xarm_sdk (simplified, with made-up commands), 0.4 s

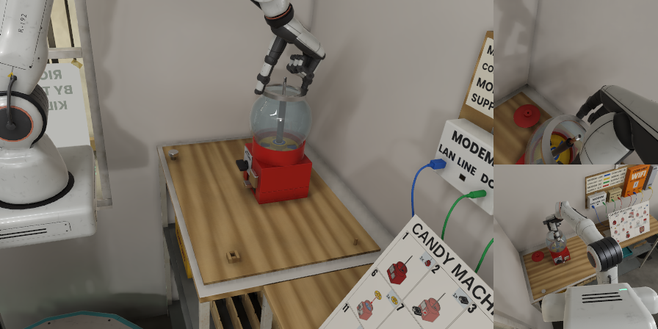R 675 90 317, -11 11 -99, 98 18 -9, 83, tips 21 -7 177, 21 130 178, 9 64 89, -14 61 79, -31 59 72. Base. Camera 248 -882 701, 28 81 -51, 95 -30 5
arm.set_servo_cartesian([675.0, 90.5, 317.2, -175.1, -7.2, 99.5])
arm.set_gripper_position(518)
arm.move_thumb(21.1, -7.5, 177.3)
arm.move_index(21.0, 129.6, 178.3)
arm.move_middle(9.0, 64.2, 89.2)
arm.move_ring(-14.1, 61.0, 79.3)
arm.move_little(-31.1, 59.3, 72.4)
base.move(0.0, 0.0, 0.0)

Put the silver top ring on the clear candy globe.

arm.set_servo_cartesian([672.5, 89.7, 313.6, -179.3, -7.2, 100.1])
arm.set_gripper_position(423)
arm.move_thumb(21.5, 8.6, 179.8)
arm.move_index(21.5, 114.9, 179.2)
arm.move_middle(9.0, 64.2, 89.1)
arm.move_ring(-14.3, 61.4, 79.0)
arm.move_little(-30.4, 58.8, 72.8)
base.move(-0.1, -0.1, 0.0)
